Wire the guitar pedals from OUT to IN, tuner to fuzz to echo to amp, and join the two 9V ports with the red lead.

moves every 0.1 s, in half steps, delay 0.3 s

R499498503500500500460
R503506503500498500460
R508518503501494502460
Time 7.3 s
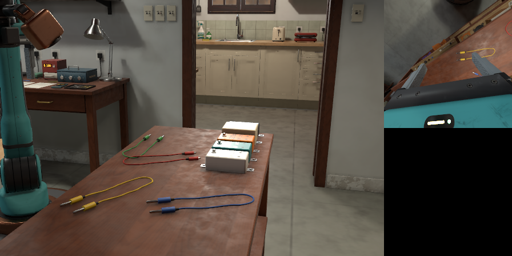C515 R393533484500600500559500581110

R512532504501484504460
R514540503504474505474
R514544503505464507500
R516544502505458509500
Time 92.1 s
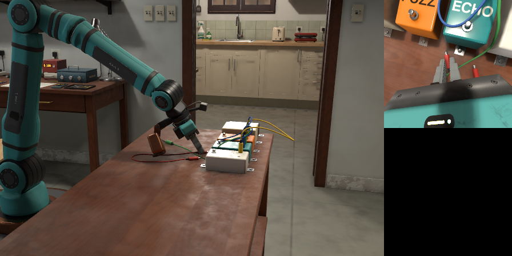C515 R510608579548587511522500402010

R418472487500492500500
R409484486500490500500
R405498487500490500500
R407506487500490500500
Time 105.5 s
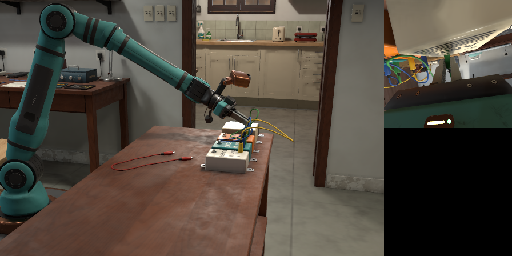C515 R555590608582547469536500593013

R499502496
R497498497
R497494497
R497492497
hold
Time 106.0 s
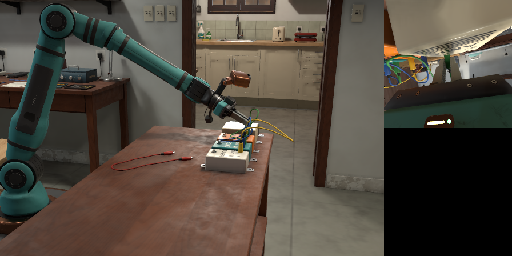C515 R555590608582548469536500593013

hold
hold
R497496499
hold
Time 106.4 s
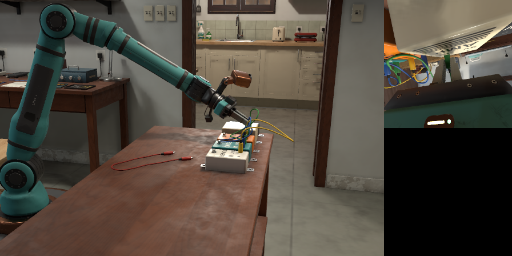C515 R555590608581550469536500593013

hold
hold
R497496499500500500500
hold
hold
hold
hold
hold
hold
hold
R497496499500500500510
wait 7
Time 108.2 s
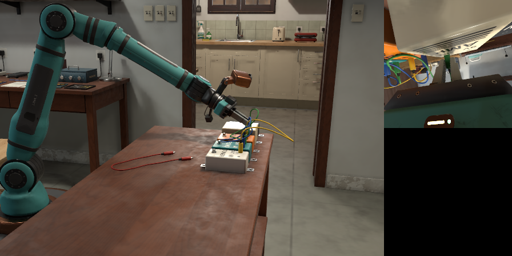C515 R555590608581550469536500593013

R496496501
R487488505
R471478509499502498500
R447468507501506502500
R429466504502512506508
R428470496505522513500
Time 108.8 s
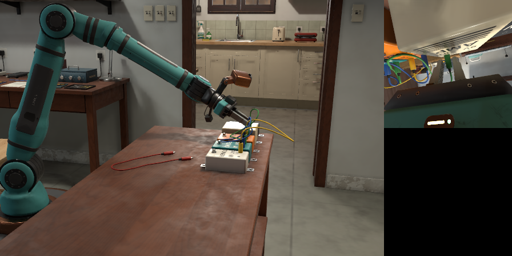C515 R555590608581550469536500593023

R438480490509532518500
R453490484512538521500
R461496483513540523500
R463496482515540522500
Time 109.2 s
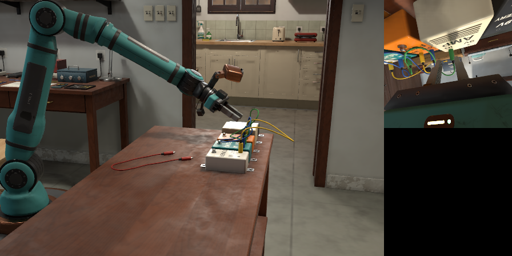C515 R543584609576553463544500590031

R465496481517540521500
R464498479519540521500
R466498479518540519500
R468498478520542518500
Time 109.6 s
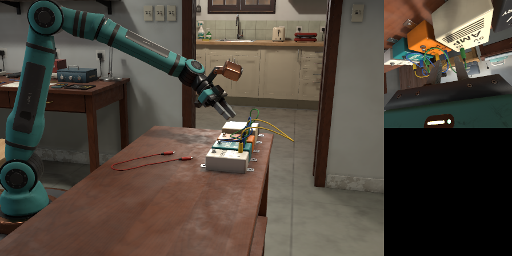C515 R537584606558566452564500577031

R467498476521542516500
R469498475521542516500
R470500473522540513500
R471500475522540513500
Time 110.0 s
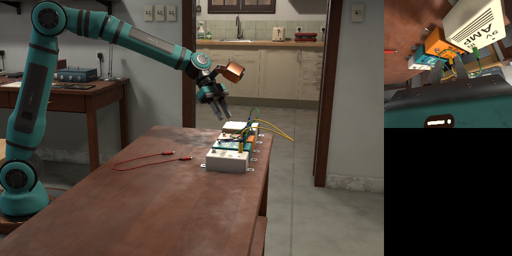C515 R532584602541576449578500562031

R471500475523540510500
R471500475524540508500
R473502474524540508500
R472502472526540505500
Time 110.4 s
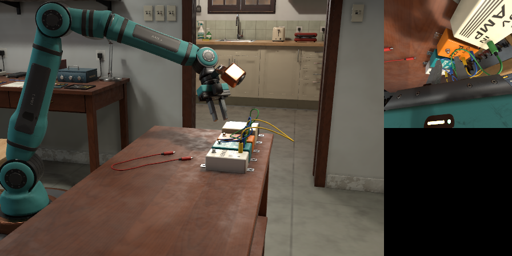C515 R526584598519586453592500538031

R472502472526540505500
R472502472525540503500
R473502474526540501500
R475502473525540499500
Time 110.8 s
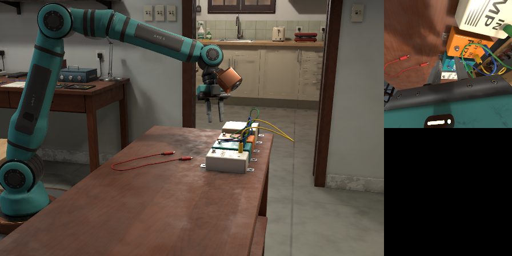C515 R522585593506593464599500515031

R475502473525540497500
R474502471526540496500
R475504473526540494500
R474504471525540493500
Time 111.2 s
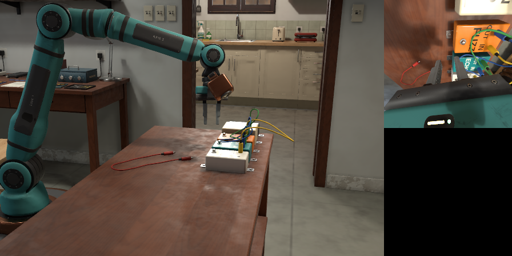C515 R518586589499597477600500494031

R475504473525540493500
R475504473524540491500
R474504471524540489500
R474504471523540487500
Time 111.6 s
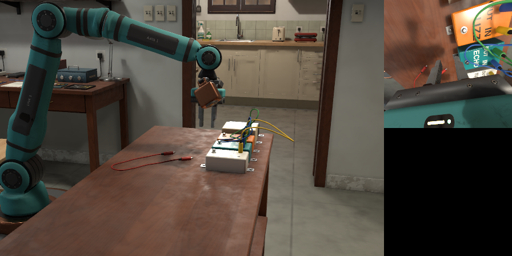C515 R514587584498600494594500467031

R474506471520540486500
R476508471520540484500
R475508473520540484500
R475508473519540482500
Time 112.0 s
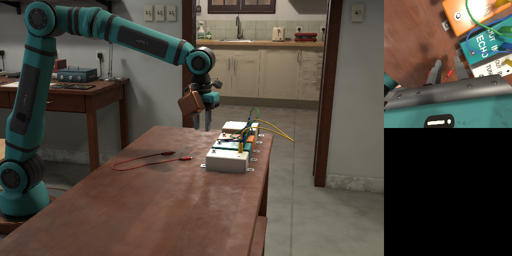C515 R510588579504600507585500447031

R477508473518540480500
R477510473516540479500
R476512471516540479500
R475514473513540478500
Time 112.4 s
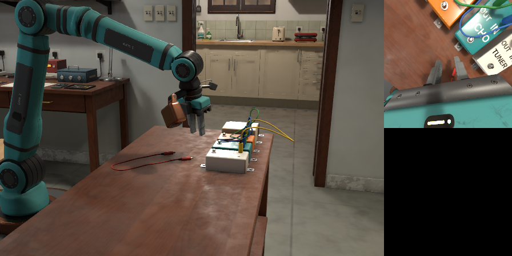C515 R506591574518597517568500426031

R474518471510540477500
R471528470509536479500
R470536467506530483500
R473538470504520488500
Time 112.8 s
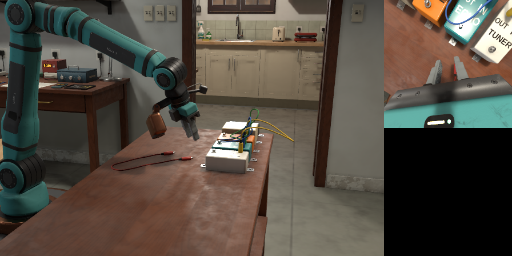C515 R502593569535592519548500412031

R479532478
R487520488
hold
hold
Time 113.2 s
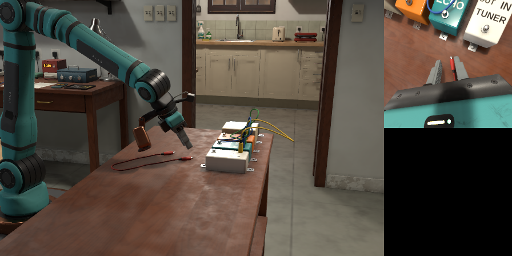C515 R498599564547587516532500405031

hold
hold
hold
hold
R498506501
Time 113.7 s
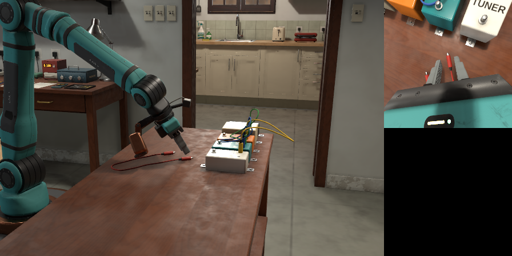C515 R497601563547587516532500405031

R497516499
R497526499500502500500
R499528498
R498524501
R498516501
R498508501
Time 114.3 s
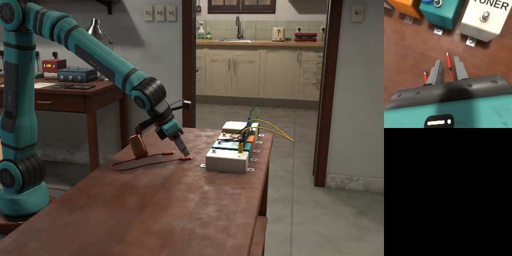C515 R496605563547587515531500405031

hold
hold
R498498501500500500469
hold
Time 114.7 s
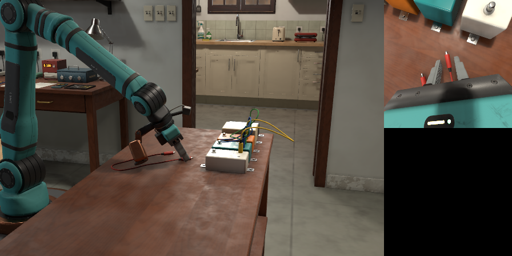C515 R497608563547587515531500405031

hold
hold
hold
hold
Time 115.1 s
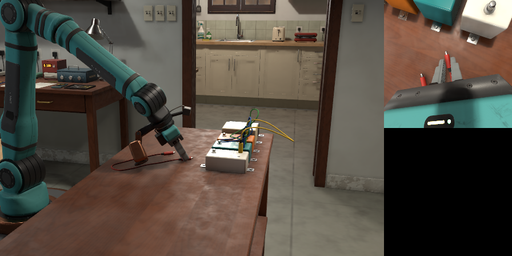C515 R497608563547587515531500405011

R498482501
R498462501
R497426503499496503500
R495398510498490507500
R494384528496482512500
R489386545494474517500
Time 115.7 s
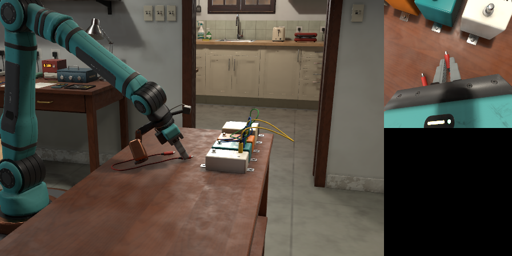C515 R497605563547587515531500405010

R487398561491466521500
R484412568489462521500
R482426576489462521500
R481434580487462522500
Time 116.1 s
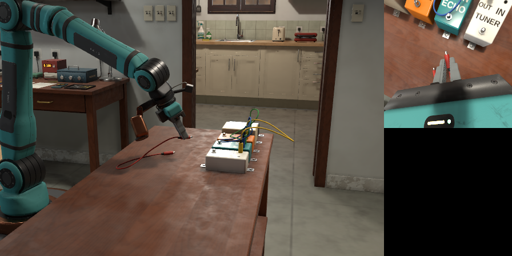C515 R495586568539591517542500409010

R481440584484462521500
R480444587484460519500
R479448590484460519500
R477450590483460517500
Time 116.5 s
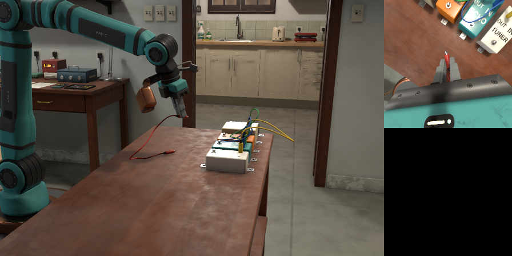C515 R493573581522596517561500421010

R478454592480462516500
R478456592480462514500
R478456592480462514500
R478456592479462512500
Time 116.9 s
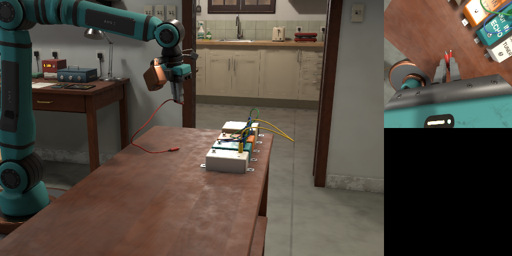C515 R489564596508599510578500438010

R478456592477460513500
R478456592476462511500
R478456592476462509500
R478456592477462507500
